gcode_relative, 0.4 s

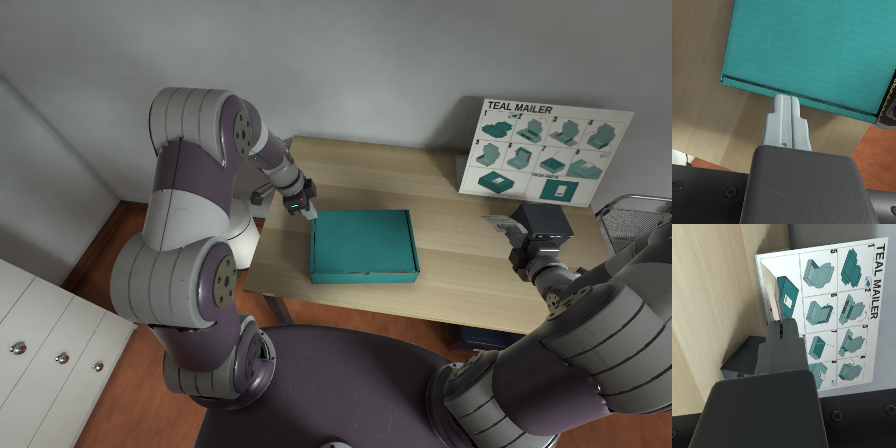R 460 -354 925, 91 14 -39, 39 7 92, 0. L 451 152 901, 7 -28 -96, -96 -27 1, 0. Base. Camera 12 11 1543, 54 9 -83, 17 -99 0

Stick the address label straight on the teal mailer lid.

T1 G91 G1 X6.2 Y90.1 Z3.5 A-0.2 B0.6 C0.2 S0.0
T2 G91 G1 X4.4 Y-5.9 Z0.1 A0.7 B0.0 C-0.7 S0.0
